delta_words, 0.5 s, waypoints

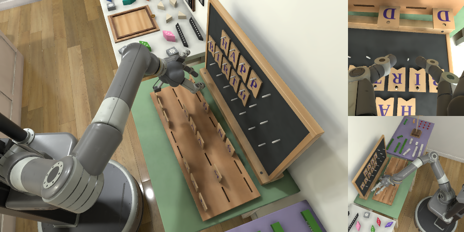R 33 673 583, 69 68 25, -34 0 94, 38, tips 0 -32 176, 30 123 158, 0 30 178, -30 125 157. Base. Camera 851, -7 85 53, 100 8 0

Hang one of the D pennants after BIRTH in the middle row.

R left 53 down 53 away 80 tipnear 2 ccw 1 tipleft 6 open 1t500500500i500501499m500500500r500500500 B500500500
